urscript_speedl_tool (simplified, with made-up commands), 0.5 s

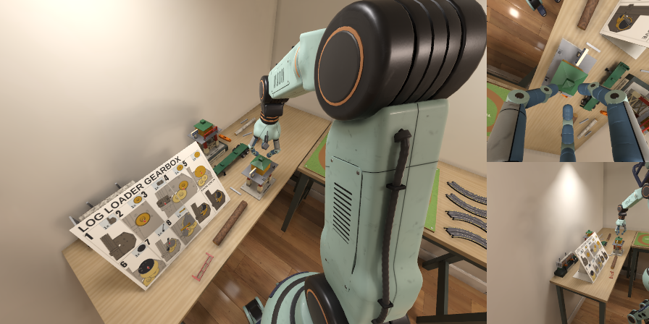R 76 497 504, -4 100 4, -78 -6 63, 36, tips 0 -26 146, 23 13 147, -22 13 146. Base. Camera 719, 0 74 67, 100 0 0

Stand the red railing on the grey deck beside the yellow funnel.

speedl(in_tool([0.061, -0.006, -0.004, 0.00, 0.00, -0.03]), a=5)
rq_move(184)
set_thumb([0.000, -0.004, 0.000])
set_index([0.002, 0.003, 0.000])
set_middle([-0.004, 0.002, 0.000])
set_base([0.000, 0.000, 0.000])
